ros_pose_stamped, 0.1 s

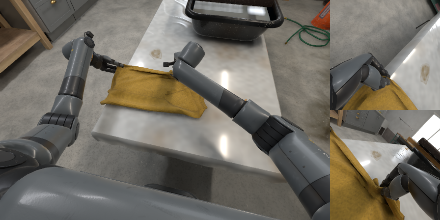R 681 72 764, 10 4 -99, 95 29 10, 0, tips 14 37 124, 24 51 125, 6 52 126, -13 48 121. L 678 371 743, 26 -87 -41, -45 -49 75, 0, tips 16 -36 124, 24 -48 124, 6 -48 125, -13 -47 121. Base. Head 12 57. Camera 119 15 1278, 53 11 -84, 21 -98 0
right_pose: {position: {x: 0.6812, y: 0.0717, z: 0.7644}, orientation: {x: 0.592, y: 0.804, z: 0.045, w: 0.027}}
right_gripper: {position: 0.0000}
right_thumb: {thumb_x: 0.0145, thumb_y: 0.0369, thumb_z: 0.1237}
right_index: {index_x: 0.0238, index_y: 0.0505, index_z: 0.1250}
right_middle: {middle_x: 0.0056, middle_y: 0.0521, middle_z: 0.1259}
right_ring: {ring_x: -0.0126, ring_y: 0.0476, ring_z: 0.1212}
left_pose: {position: {x: 0.6783, y: 0.3712, z: 0.7425}, orientation: {x: 0.830, y: -0.134, z: 0.236, w: 0.487}}
left_gripper: {position: 0.0000}
left_thumb: {thumb_x: 0.0160, thumb_y: -0.0360, thumb_z: 0.1238}
left_index: {index_x: 0.0236, index_y: -0.0484, index_z: 0.1243}
left_middle: {middle_x: 0.0056, middle_y: -0.0483, middle_z: 0.1249}
left_ring: {ring_x: -0.0126, ring_y: -0.0474, ring_z: 0.1214}
base: {forward: 0.0000, left: 0.0000, turn_left: 0.000}
head: {pan: 0.211, tilt: 0.995}

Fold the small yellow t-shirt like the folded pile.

right_pose: {position: {x: 0.6838, y: 0.0662, z: 0.7762}, orientation: {x: 0.596, y: 0.801, z: 0.052, w: 0.033}}
right_thumb: {thumb_x: 0.0226, thumb_y: 0.0761, thumb_z: 0.1027}
right_index: {index_x: 0.0219, index_y: 0.0269, index_z: 0.1124}
right_middle: {middle_x: 0.0056, middle_y: 0.0375, middle_z: 0.1180}
right_ring: {ring_x: -0.0122, ring_y: 0.0483, ring_z: 0.1213}
left_pose: {position: {x: 0.6768, y: 0.3659, z: 0.7493}, orientation: {x: 0.824, y: -0.159, z: 0.259, w: 0.479}}
left_thumb: {thumb_x: 0.0221, thumb_y: -0.0747, thumb_z: 0.1029}
left_index: {index_x: 0.0218, index_y: -0.0255, index_z: 0.1129}
left_middle: {middle_x: 0.0056, middle_y: -0.0361, middle_z: 0.1182}
left_ring: {ring_x: -0.0130, ring_y: -0.0478, ring_z: 0.1213}
